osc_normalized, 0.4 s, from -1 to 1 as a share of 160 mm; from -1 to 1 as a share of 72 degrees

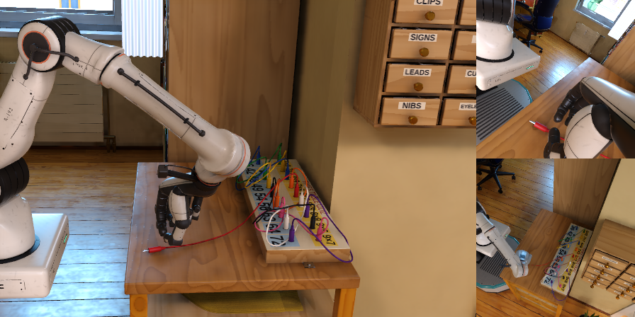R 447 -94 805, -20 -7 -98, -32 95 0, 3, tips 25 49 154, 25 85 157, 9 62 105, -14 57 93, -30 56 84. Base. Camera 454 -1249 1438, 12 93 -35, 99 -11 5

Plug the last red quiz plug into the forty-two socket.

[-0.086, -0.030, -0.080, 0.000, 0.001, -0.011, 0.94, 0.000, 0.000, 0.000, 0.000, 0.000, 0.000, 0.000, 0.000, 0.000, 0.000, 0.000, 0.000, 0.000, 0.000, 0.000, 0.000, 0.000, 0.000]
